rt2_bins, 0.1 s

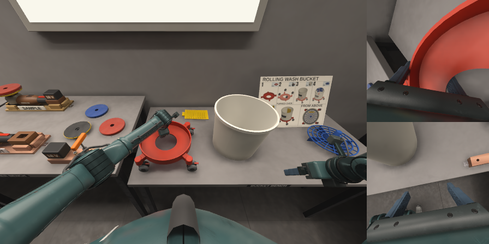R 359 -427 164, 41 1 -91, 1 -100 0, 94. L 663 135 77, 51 24 -83, -74 -36 -56, 78. Base. Head 0 42. Camera 114 0 630, 74 0 -67, 0 -100 0

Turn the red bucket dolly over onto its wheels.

0 128 128 128 128 128 128 37 128 128 124 128 128 128 96 128 128 128 128 128
